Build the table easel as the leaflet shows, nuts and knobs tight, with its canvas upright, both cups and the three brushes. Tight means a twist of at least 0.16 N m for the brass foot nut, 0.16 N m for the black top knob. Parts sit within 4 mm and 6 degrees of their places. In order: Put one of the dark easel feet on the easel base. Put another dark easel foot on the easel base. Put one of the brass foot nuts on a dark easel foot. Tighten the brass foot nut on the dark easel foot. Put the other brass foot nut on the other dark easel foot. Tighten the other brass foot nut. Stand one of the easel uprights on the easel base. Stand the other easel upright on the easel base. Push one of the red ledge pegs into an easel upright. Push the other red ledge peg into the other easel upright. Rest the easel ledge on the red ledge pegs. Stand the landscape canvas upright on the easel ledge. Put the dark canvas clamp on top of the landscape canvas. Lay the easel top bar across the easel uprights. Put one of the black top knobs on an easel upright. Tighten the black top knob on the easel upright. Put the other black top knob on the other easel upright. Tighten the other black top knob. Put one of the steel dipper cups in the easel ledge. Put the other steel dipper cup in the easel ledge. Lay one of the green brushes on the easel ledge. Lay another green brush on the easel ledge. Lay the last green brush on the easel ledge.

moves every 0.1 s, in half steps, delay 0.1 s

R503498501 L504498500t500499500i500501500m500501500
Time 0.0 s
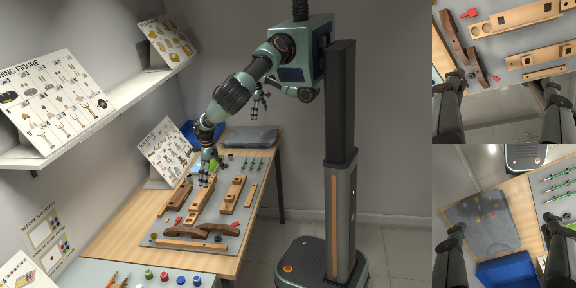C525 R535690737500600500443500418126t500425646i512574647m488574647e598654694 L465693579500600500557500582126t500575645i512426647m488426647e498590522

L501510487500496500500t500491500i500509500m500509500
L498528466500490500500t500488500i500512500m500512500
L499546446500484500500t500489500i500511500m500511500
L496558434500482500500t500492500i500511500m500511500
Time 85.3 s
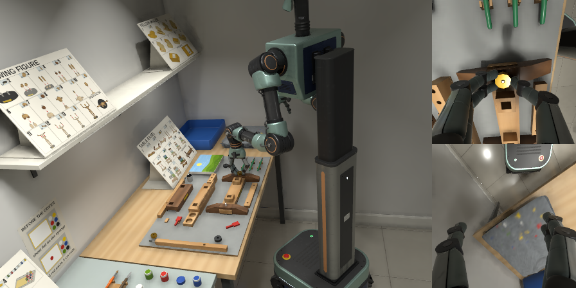C525 R569708759500600500422500437126t500425646i512574647m488574647e617672700 L494733647500600500585500447019t500519645i512482646m488482646e540667582

L499498498500616500500i500507498
L502498499500618500500t500490496m500505498
L502498499500618500500t500492497i500506498m500504499
L502498499500620500500t500493497i500505498m500502499
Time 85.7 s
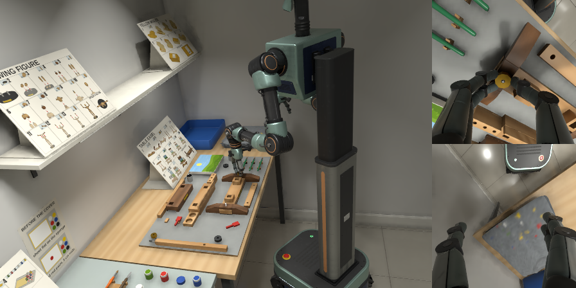C525 R569708759500600500422500437126t500425646i512574647m488574647e617672700 L494733647500600500505500400019t500519645i512482647m488483646e539667582

L499498498500620500500i500506498
L500498500500616500500m500503499
L500498500500616500500t500493498i500507498m500504499
L502498499500620500500t500491497i500509497m500505499
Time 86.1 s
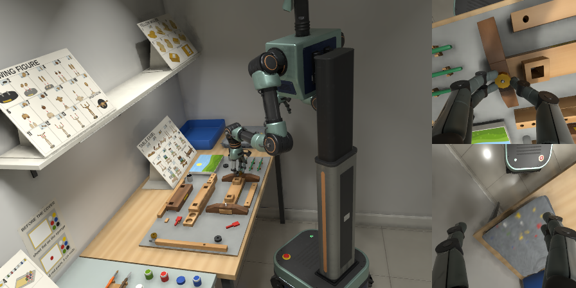C525 R569708759500600500422500437126t500425646i512574647m488574647e617672700 L493733648500600500428500431019t500519645i512482647m488483646e539667582

L502498499500612500500t500488496i500511497m500507498
L502498499500584500500t500490497i500511497m500505499
L502498499500558500500t500493498i500507498m500503499
L501498497500544500500i500508497
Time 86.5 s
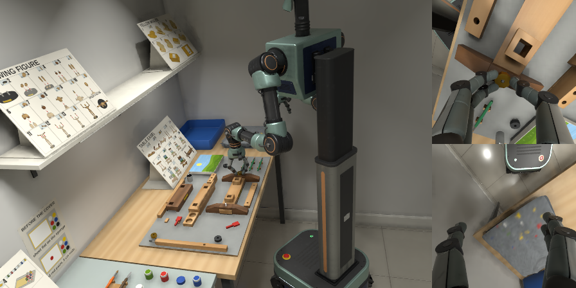C525 R569708759500600500422500437126t500425646i512574647m488574647e617672700 L493733648500600500401500489017t500518645i512482647m488484646e538667583

L501498497500490500500t500492497
Li500509497
hold
hold
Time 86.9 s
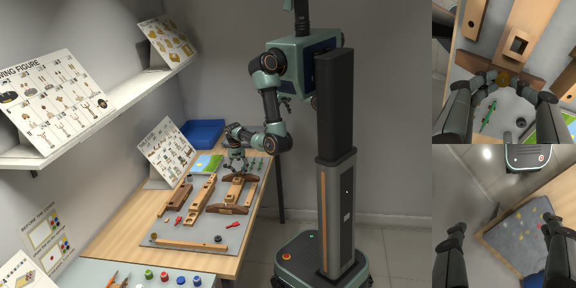C525 R569708759500600500422500437126t500425646i512574647m488574647e617672700 L493733648500600500400500493018t500518645i512482647m488484646e538667583

hold
L503498497500506500500t500490496i500510496m500505498
L503498497500510500500t500485494i500514495m500509497
L502498495498512501500i500515495
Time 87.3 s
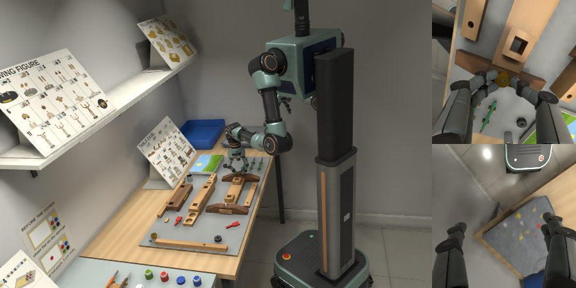C525 R569708759500600500422500437126t500425646i512574647m488574647e617672700 L493733648500600500400500496018t500518645i512482646m488484646e538667583

L502498495498512501500t500484493
L503498497500512500500
L502498495500512500500
L502498495500510500500
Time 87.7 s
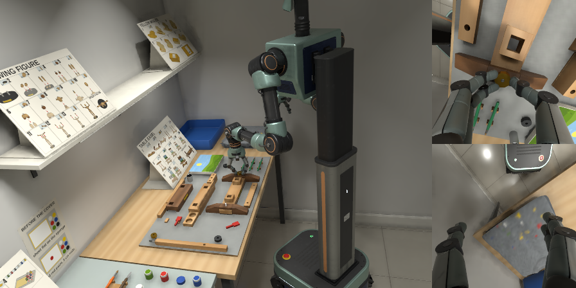C525 R569708759500600500422500437126t500425646i512574647m488574647e617672700 L493733648500600500400500505017t500518645i512482647m488485646e539667583

hold
L504498494500506500500t500485494m500507498
L501498497500500500500
hold
